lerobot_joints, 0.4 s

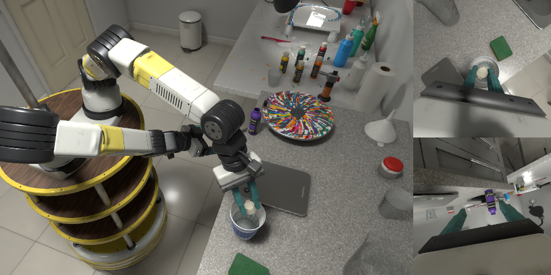R joints 33 44 50 133 -19 -32 -36, 613 79 86, 63 68 -38, -73 68 0, 90. L joints -43 53 -33 58 22 54 145, 768 -181 151, 37 -18 -91, -74 -65 -18, 28. Camera 778 -541 804, -22 63 -75, 94 33 0
{"right_j1.pos": 32.7, "right_j2.pos": 43.7, "right_j3.pos": 50.3, "right_j4.pos": 132.8, "right_j5.pos": -19.4, "right_j6.pos": -32.2, "right_j7.pos": -36.5, "right_grip.pos": 82, "left_j1.pos": -43.1, "left_j2.pos": 52.9, "left_j3.pos": -32.7, "left_j4.pos": 58.0, "left_j5.pos": 21.7, "left_j6.pos": 53.8, "left_j7.pos": 144.5, "left_grip.pos": 25}

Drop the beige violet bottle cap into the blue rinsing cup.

{"right_j1.pos": 32.4, "right_j2.pos": 43.8, "right_j3.pos": 50.2, "right_j4.pos": 132.8, "right_j5.pos": -19.1, "right_j6.pos": -32.4, "right_j7.pos": -36.6, "right_grip.pos": 82, "left_j1.pos": -43.1, "left_j2.pos": 52.8, "left_j3.pos": -32.6, "left_j4.pos": 58.5, "left_j5.pos": 21.7, "left_j6.pos": 53.4, "left_j7.pos": 144.3, "left_grip.pos": 18}
